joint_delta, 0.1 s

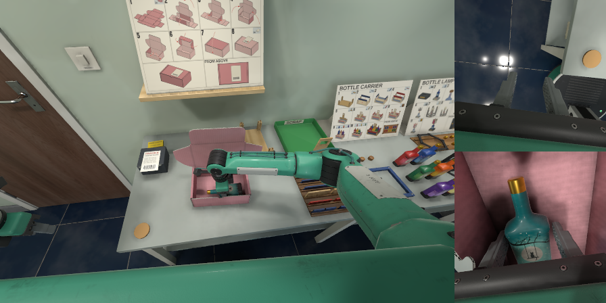R joints 59 18 -91 94 58 -88 -12, 490 -17 745, -1 -10 -100, 100 1 -1, 66. L joints 65 112 -88 134 77 -59 26, 311 511 921, 17 -1 -99, 0 -100 1, 40. Torso joints 654. Base. Head -4 50. Camera 130 -3 1441, 64 -5 -77, -7 -100 0

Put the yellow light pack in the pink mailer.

R506501505508506491503500 L498479503502487493528500
